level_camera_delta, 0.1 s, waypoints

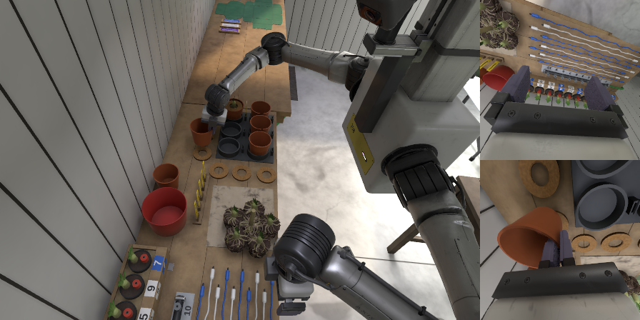R -70 831 870, -14 99 1, 99 14 -8, 6. L 122 580 180, 0 100 0, 2 0 -100, 94. Base. Camera 956, 4 76 65, 100 -6 0

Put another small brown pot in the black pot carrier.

R562494555500499499499 L500500500500500500500 B500500501
